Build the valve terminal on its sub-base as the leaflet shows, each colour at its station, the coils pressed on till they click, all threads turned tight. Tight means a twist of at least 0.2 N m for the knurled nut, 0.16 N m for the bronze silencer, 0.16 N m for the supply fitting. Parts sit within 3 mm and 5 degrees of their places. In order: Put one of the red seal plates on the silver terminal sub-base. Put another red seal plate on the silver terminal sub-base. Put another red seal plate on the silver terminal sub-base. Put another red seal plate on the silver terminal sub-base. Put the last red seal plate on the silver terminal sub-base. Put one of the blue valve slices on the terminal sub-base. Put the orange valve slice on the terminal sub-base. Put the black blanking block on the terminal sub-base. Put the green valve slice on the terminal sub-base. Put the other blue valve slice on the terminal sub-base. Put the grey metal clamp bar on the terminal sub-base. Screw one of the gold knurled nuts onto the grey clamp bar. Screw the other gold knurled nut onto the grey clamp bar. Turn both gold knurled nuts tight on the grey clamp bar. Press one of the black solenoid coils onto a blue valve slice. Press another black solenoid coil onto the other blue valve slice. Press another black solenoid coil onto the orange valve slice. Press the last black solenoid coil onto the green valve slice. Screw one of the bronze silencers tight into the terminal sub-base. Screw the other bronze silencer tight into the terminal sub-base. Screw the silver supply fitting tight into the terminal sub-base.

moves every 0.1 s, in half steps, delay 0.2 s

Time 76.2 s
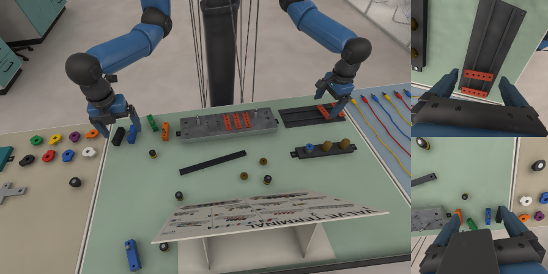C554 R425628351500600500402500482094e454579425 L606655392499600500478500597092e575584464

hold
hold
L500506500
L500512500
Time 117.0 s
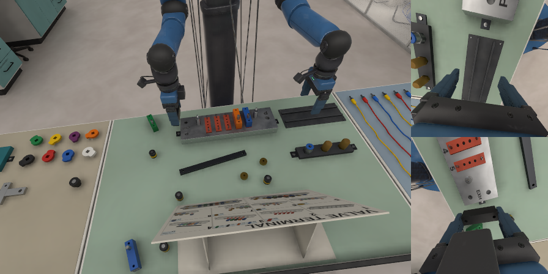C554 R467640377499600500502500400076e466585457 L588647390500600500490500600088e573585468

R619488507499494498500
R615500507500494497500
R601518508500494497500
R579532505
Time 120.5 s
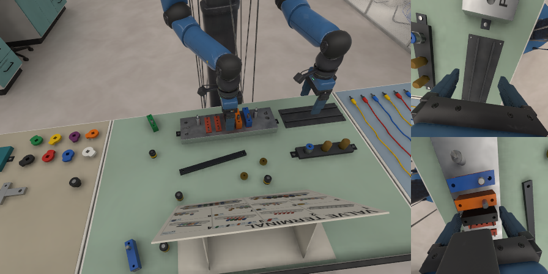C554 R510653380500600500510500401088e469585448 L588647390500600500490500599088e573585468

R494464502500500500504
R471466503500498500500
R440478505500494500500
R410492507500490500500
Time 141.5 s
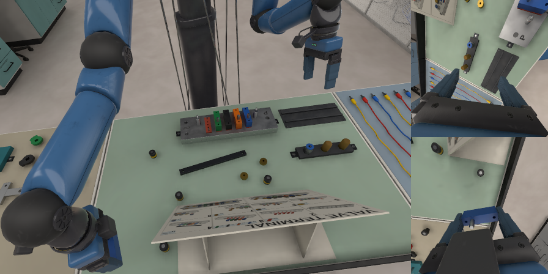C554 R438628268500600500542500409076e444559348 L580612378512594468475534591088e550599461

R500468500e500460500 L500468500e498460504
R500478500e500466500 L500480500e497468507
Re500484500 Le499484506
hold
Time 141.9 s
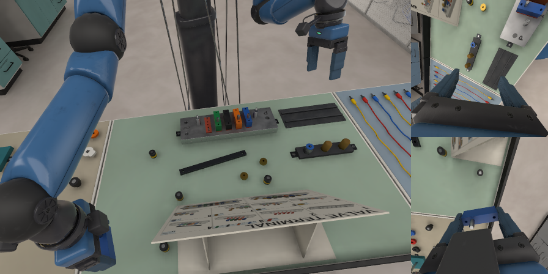C554 R438620268500600500542500409076e444550347 L580604378512594468475534591088e550590461

hold
hold
hold
R508502519500510500500
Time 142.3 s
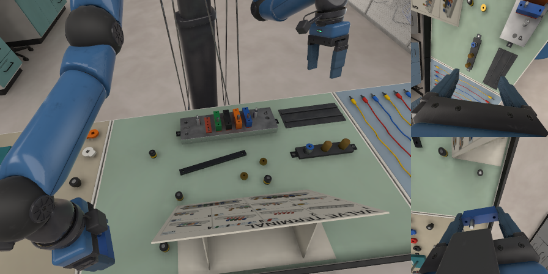C554 R438619268500600500542500409076e444548347 L580603378512594468475534591088e549589462

R519506541500524500500
R530510564500544500500
R540512582500560500500
R546518597500576500500
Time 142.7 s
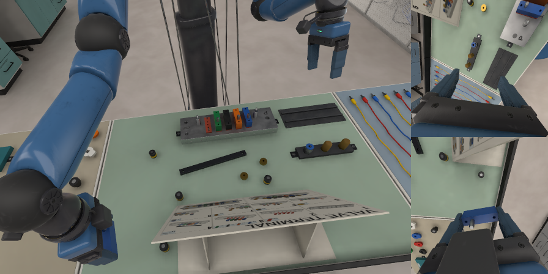C554 R440620272500600500534500406076e445555352 L580603378512594468475534591088e549589462

R549520605500588500500
R550520606502596499500
R549518605502600499500
R548518600502602499500
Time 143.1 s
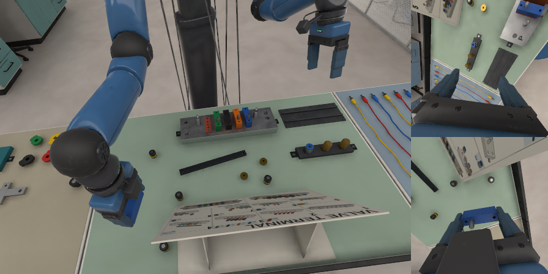C554 R450623292500600499479499402076e449573372 L580603378512594468475534591088e549589462

R547520599502602499500
R546520597502600499500
R548518596502600499500
R547518594502600499500
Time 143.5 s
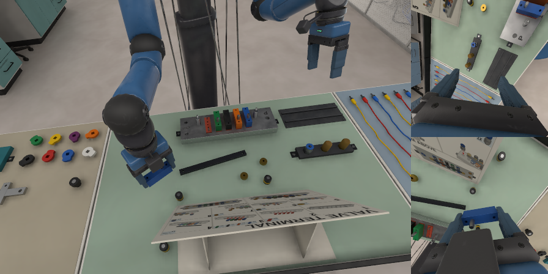C554 R460627314500600499417499444076e452584393 L580603378512594468475534591088e549589462

R543518592500598500500
R543518592500596500500
R544518591500594497500
R545518593500592497500
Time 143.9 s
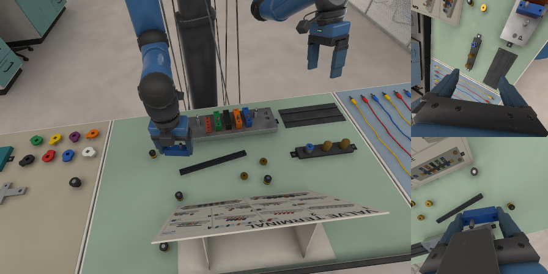C554 R470631335499600499401499517076e452588411 L581603378512594468475534591088e549589462

R547518594500590500500
R546518597500586500500
R547518599500580497500
R544520594500570497500
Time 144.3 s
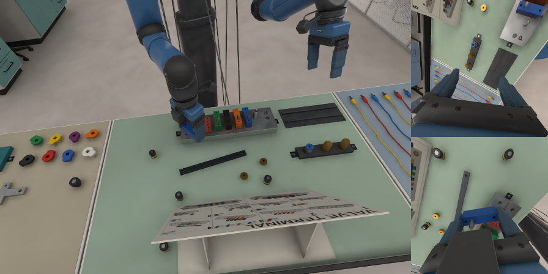C554 R480635355499600500436500577076e447588427 L580603378512594468475534591088e549589462

R537520577502554499500
R527522557502536499500
R515532528 L500500500
R506536508
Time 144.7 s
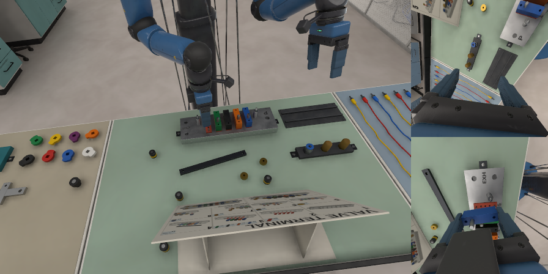C554 R490639375499600500483500598076e438587435 L580603379512594468475534591088e549589462

R501528502500500500500
R500516500
R500506500
hold
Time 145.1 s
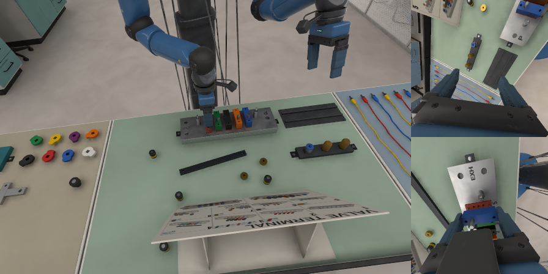C554 R492646379500600500490500599076e436587436 L580603378512594468475534591088e549589462

hold
R500500500
R498504497
R495506496
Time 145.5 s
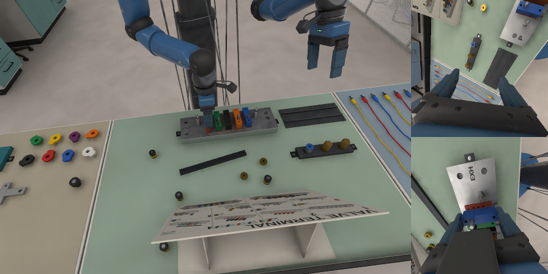C554 R492647379500600500490500599076e436587436 L580603379512594468475534591088e549589462

R496508498
R497510500
R500510500
R500508500
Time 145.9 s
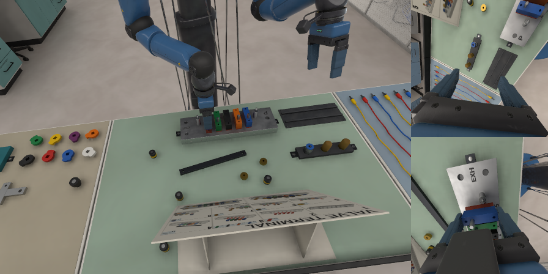C554 R491649378500600500490500599076e436587436 L580603378512594468475534591088e549589462

R500510500
R500510500
R500510500
R500508500
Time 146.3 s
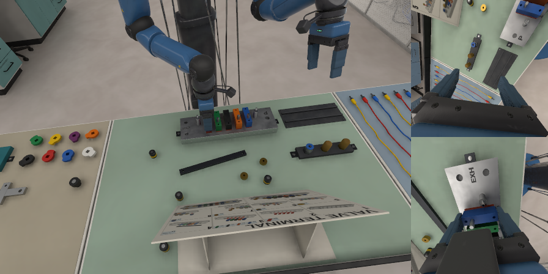C554 R491651378499600500490500599076e436587436 L580603378512594468475534591088e549589462

hold
hold
R500502500500502500512
hold
hold
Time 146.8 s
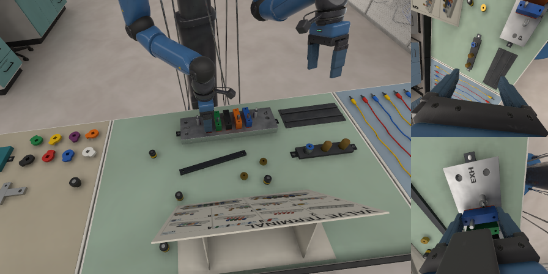C554 R491653378500600500490500599076e436587436 L580603379512594468475534591088e549589462

hold
R502492499
R503472498500498500500
R511452488500496500460
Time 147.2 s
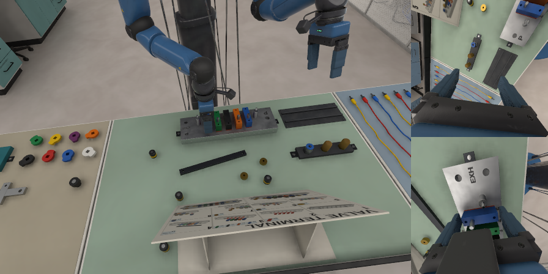C554 R491653378500600500491500600088e436587436 L580603378512594468475534591088e549589462

R526432467500494500460
R543424446500492500460
R555428429500490500500
R561440420500490500464
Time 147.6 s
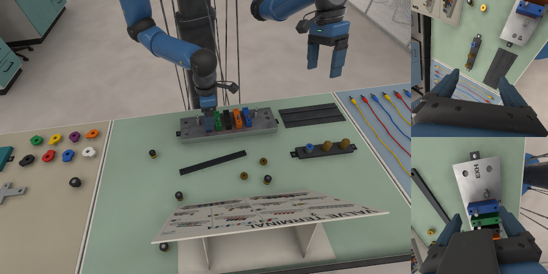C554 R494643375500600499488501599087e439587433 L580603379512594468475534591088e549589462

R562458418500490500500
R556486424500490500500
R548526437500490500500
R537562455500492500500
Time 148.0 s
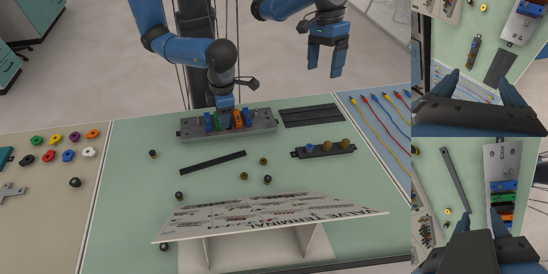C554 R506630358500600500480500598048e454588417 L581603378512594468475534591088e549589462

R522584472500492500500
R510586486499492498500
R502570496
R500548500
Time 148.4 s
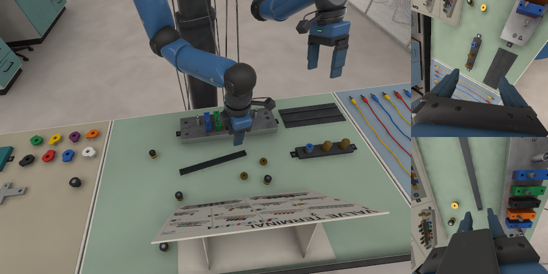C554 R515641347499600500474499596036e463586407 L581603378512594468475534591088e549589462

R498528501
R498516501
hold
hold
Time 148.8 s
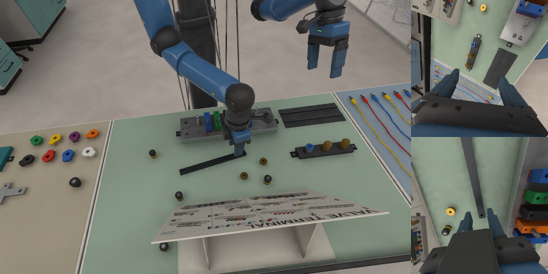C554 R515653346500600500472500596036e463586406 L580603378512594468475534591088e549589462

hold
R490502497
R478504493
R460510489
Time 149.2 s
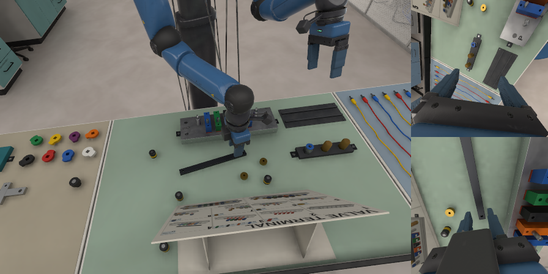C554 R515654346500600500472500596036e463586406 L580603378512594468475534591088e549589462

R445516485
R439522482
R441526483500498500500
R452528487
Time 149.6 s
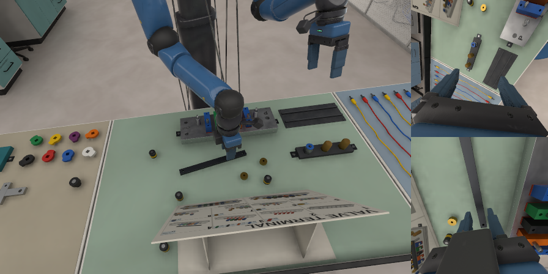C554 R507656344500600500472500596036e460587408 L581603378512594468475534591088e549589462

R467526491
R482522495
R493518497
R497512500
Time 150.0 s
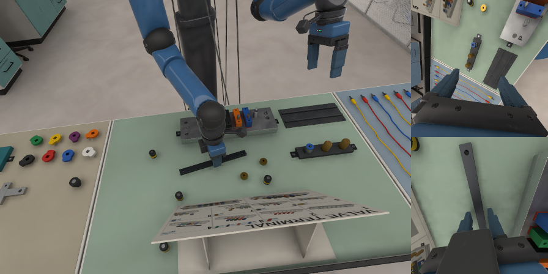C554 R496662341501600500471500596036e457587409 L580603378512594468475534591088e549589462

R500506500
hold
hold
R500500500500500500473
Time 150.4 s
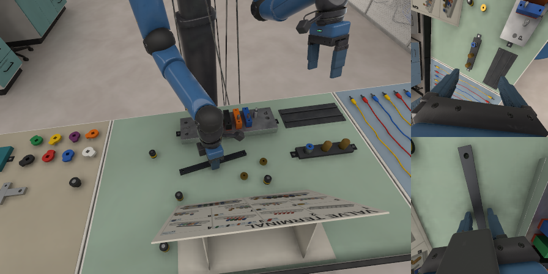C554 R495665341500600500471500596036e457587408 L581603378512594468475534591088e549589462

hold
hold
hold
hold
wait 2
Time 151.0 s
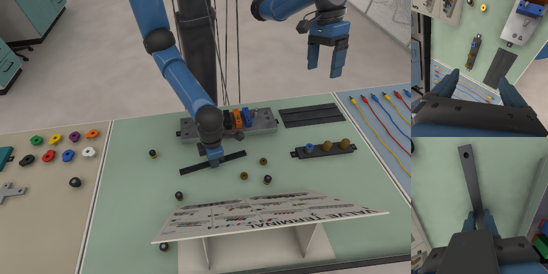C554 R495665340500600500471500596020e457587408 L580603378512594468475534591088e549589462

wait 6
R501480504500502500500
R505458514
R512438535500506500500
R519426562500510500500
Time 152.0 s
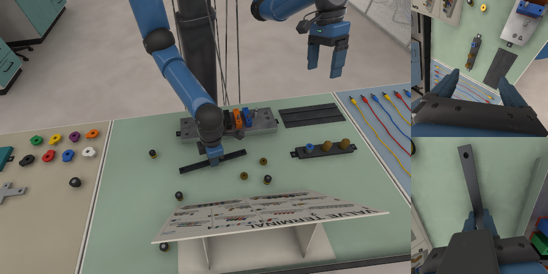C554 R496662341500600500472500596020e457587409 L580603378512594468475534591088e549589462

R527428584500512500500
R531436596500512500500
R533444599500512500500
R533450599503512500500
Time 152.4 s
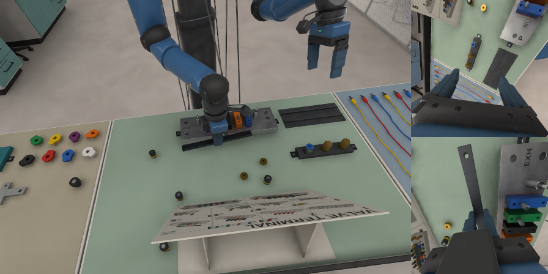C554 R501648356500600499479501598020e452588418 L580603378512594468475534591088e549589462

R532460595503512500500
R527472584502510499500
R520494559502506499500
R511512534
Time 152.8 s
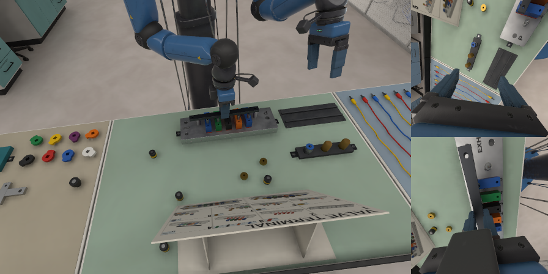C554 R508638377500600500488500599020e446588425 L581603378512594468475534591088e549589462

R505518514
R501514504
R501506502
hold
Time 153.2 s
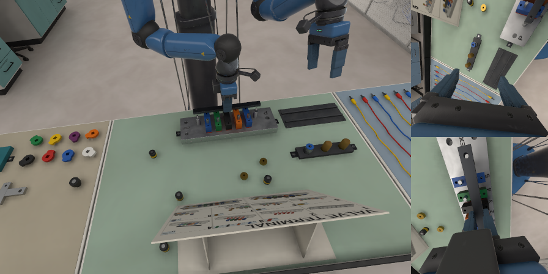C554 R510640383500600500490500599020e443588426 L580603379512594468475534591088e549589462

hold
hold
R500500500
R500504500
R500506500
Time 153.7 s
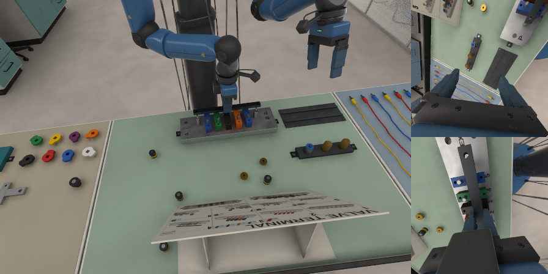C554 R510641383500600500490500599020e443588426 L580603378512594468475534591088e549589462

R500508500
R501508502
R501508502
R498508501
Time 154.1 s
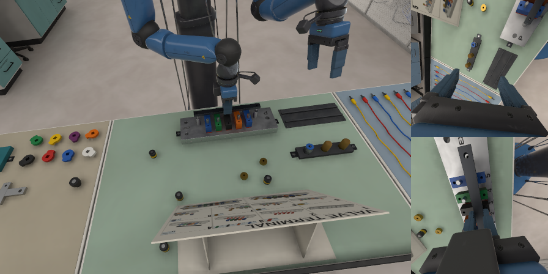C554 R510643383500600500490500599020e443588426 L580603378512594468475534591088e549589462

R498508501
R500508500
R500508500
R500508500
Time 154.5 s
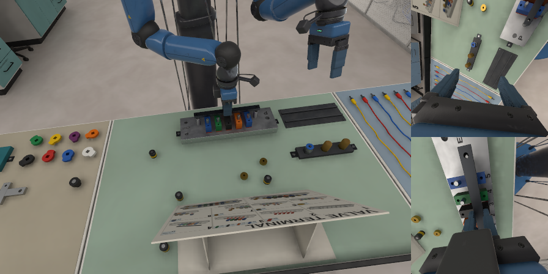C554 R510646383500600500490500599020e443588427 L580603378512594468475534591088e549589462

R500508500
R500506500
R500502500
hold
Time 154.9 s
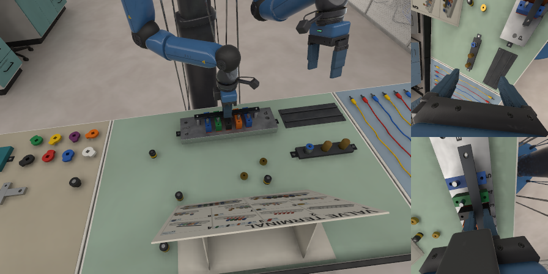C554 R510648383500600500490500599020e443588426 L581603378512594468475534591088e549589462

hold
R498500501500500500510
hold
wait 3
R500500500
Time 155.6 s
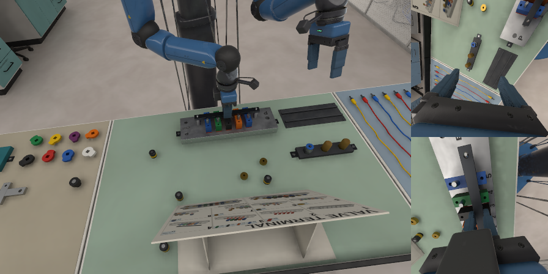C554 R510648383500600500490500599027e443588427 L581603378512594468475534591088e549589462

R500494500 L496504498501498502460
R500476500 L485516486501496504460
R495462496 L472534471501492509460
R479460483498498501500 L455556453505484514461
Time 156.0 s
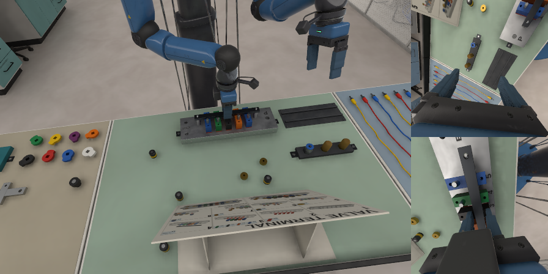C554 R510647383500600500490500599030e443588427 L580604378512594468474534591088e549589462

R454468466498492501500 L441572441510476518500
R429486447501486502500 L434580437513470518500
R412502434501482502500 L432580435514466517500
R405510430500480500500 L432582435516464516500
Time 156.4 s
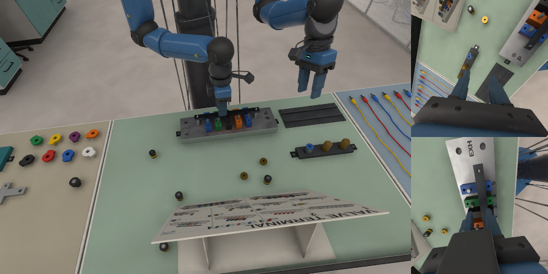C554 R503640378500600500486500599030e441588428 L569617367506597475458525587042e551588457

R407514433500478500500 L434582434516462513500
R415518438498480501500 L434580434516464509500
R429520447498486501500 L435578435515466507500
R453524467498490501500 L440576439513468505500
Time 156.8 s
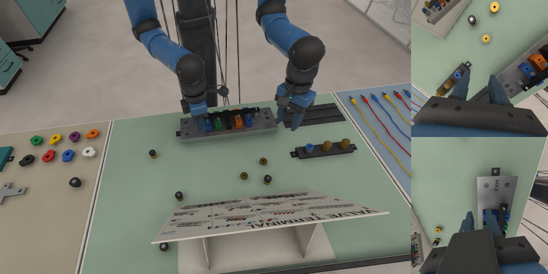C554 R483642364501600501471500596030e443588433 L554636353501599489434509574042e551587441

R476522483 L448568446511474502500
R490512492 L462552460507484500500
L478538476503490500500
R501500502 L490526490
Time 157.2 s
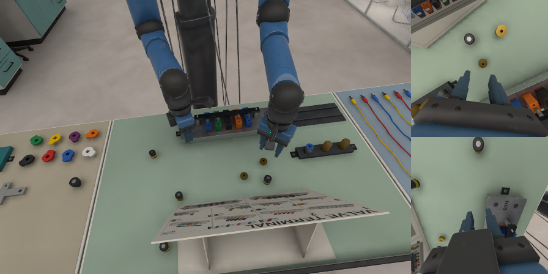C554 R474647357501600500465500594030e445588432 L542652341500600499419501559042e548580422

L497516500
hold
hold
hold
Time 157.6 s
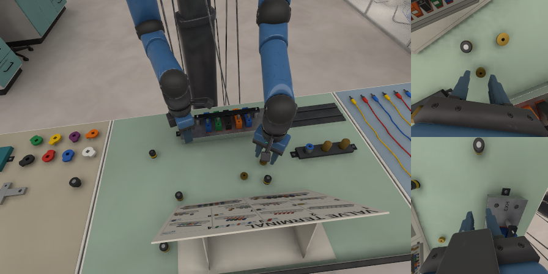C554 R474647357500600500465500594030e445588432 L540657339500600500418500557042e546576415

hold
hold
L499502498
L496506498
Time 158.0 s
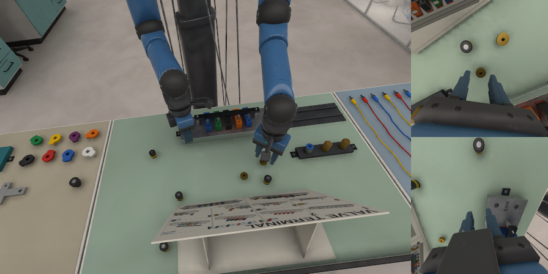C554 R474647357500600500465500594030e445588432 L540657339500600500418500557042e546577416

L494508499
L497512500
L499516498
L500520500
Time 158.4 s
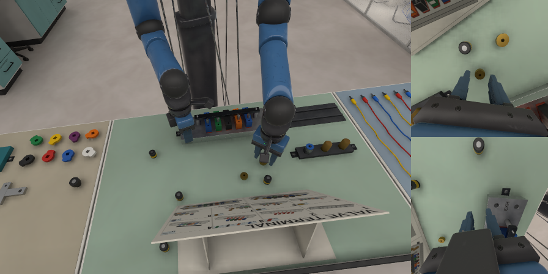C554 R474647357500600500465500594030e445588432 L539659339500600500418500557042e546576415

L498520501
L498518501
L500512500
L500508500
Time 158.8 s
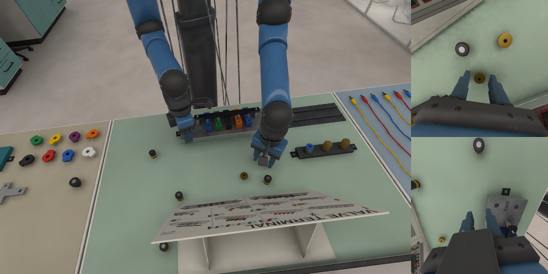C554 R474647357500600500465500594030e445588432 L539663339500600500418500557042e546575413

hold
hold
L501500502500500500470
hold
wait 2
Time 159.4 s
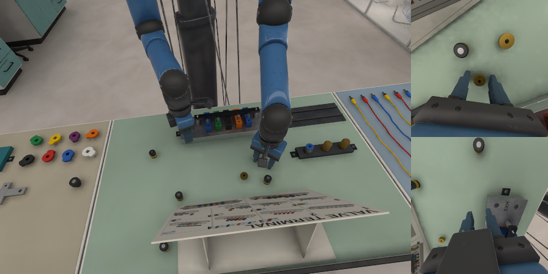C554 R474647357500600500465500594030e445588432 L539665338500600500418500557042e545574412

hold
hold
hold
hold
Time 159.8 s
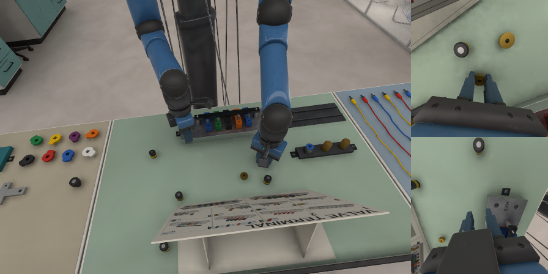C554 R474647357500600500465500594030e445588432 L539665339500600500418500557024e546574412

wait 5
L500482503
L499462513500498500500
L499446537500492500500
L498440563500490500500
L496442586500488500500
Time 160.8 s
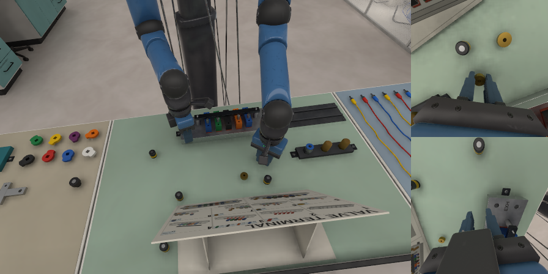C554 R474647357500600500465500594030e445588432 L539661339500600500417500556023e546576415

L498448602503484500500
L496454610503484500500
L495460611502484499500
L495466604502486499500
